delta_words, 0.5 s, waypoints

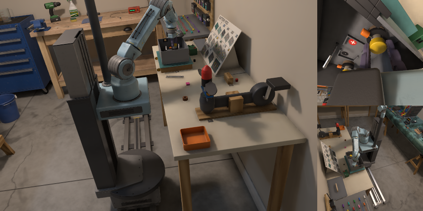R 39 611 1808, 1 100 0, 57 -1 82, 32. Base. Camera 1539, -6 52 85, 99 11 0

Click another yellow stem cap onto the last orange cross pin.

R up 2 tipleft 1 open 15 B500500500
